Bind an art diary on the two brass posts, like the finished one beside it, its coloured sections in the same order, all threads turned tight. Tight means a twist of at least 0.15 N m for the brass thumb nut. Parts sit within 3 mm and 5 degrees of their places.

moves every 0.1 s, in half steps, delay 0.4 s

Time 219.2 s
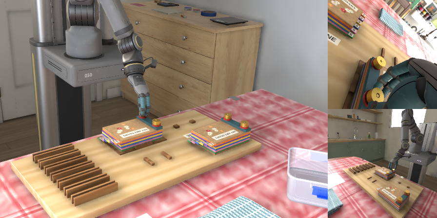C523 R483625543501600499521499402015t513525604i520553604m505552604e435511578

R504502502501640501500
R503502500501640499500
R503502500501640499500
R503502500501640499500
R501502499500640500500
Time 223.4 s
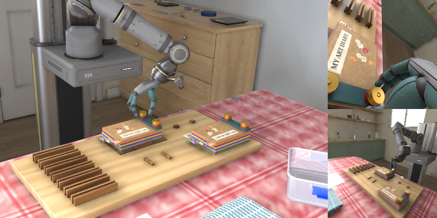C523 R484625543500600500403500474031t512518604i520561605m506561605e440540559

R497498500500368500500
R497500500500368500500e414454533
R497500500500368500500
R497500500500368500500e419472534
R499498499500368500500
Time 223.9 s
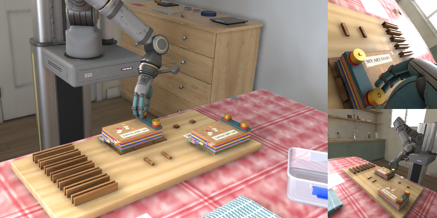C523 R483625543500600500466500406031t512518604i520561605m506561605e429529562

R497500497500368500500
R499498496500368500500
R497498494501370499500
R499498493501370499500
R499500493501368499500e536522475
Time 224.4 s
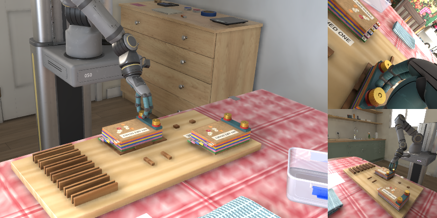C523 R483625544500600500558500419031t512518604i520561605m506561605e413521569

R500500497501368501500
R501500499501368501500
R500498500501368501500
R499500499501368501500
R500500500501368501500
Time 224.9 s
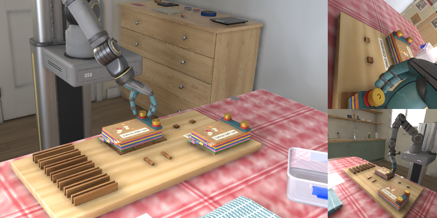C523 R483625543500600499600500501031t512518604i520561605m506561605e414520569

R501500501500370503500
R501500501500370503500
R501498501500368503500
R501498501501368501500
R503498503501376501500
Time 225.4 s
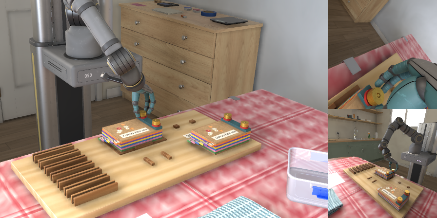C523 R483625543501600499555500583031t512518604i520561605m506561605e425531561

R503498503501412501500
R501498501500452500500
hold
R499500501500496500500
hold
